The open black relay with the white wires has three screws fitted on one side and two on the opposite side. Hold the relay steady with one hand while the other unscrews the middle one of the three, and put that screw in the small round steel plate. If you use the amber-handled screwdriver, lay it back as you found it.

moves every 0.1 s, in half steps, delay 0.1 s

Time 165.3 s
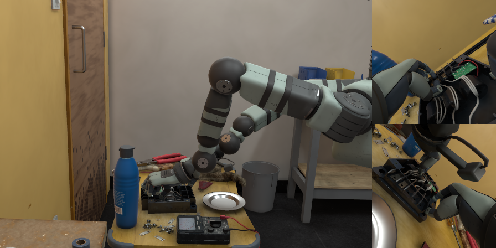C516 R504639558469595495406469486007t513524604i513550606m506538553r491536546e595569599 L480638538466592518594531516000t514470591i516452592m505462553r491464548e529542503

L502498499509474495500
L502498501509474495500
L502498501509474495500
L502498501509474495500
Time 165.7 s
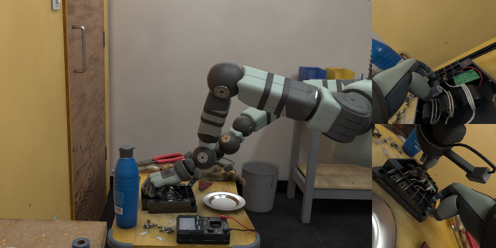C516 R504639558469595495406469486007t513524604i513550606m506538553r491536546e595569599 L480638538466592519590526535000t513470592i516453592m505462553r491464548e528544506

L500498500509474495500
L500498500509474495500t501496498i500503498m500501501r500500501
L500498500509474495500t501497499i500502499m500501502r500500502
L502498499509474495500t501498499m500501503r500501502
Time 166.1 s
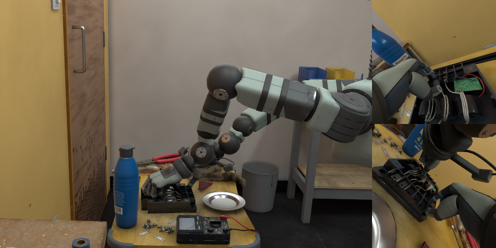C516 R504639558469595495406469486007t513524604i513550606m506538553r491536546e595569599 L480638538466592519583520553000t514468590i516454591m505462553r491464548e528546509

L502498499509474495500
L502498499509474495500t500499500i500501500
L502498499507480496500t500499500m500500501r500500501
hold
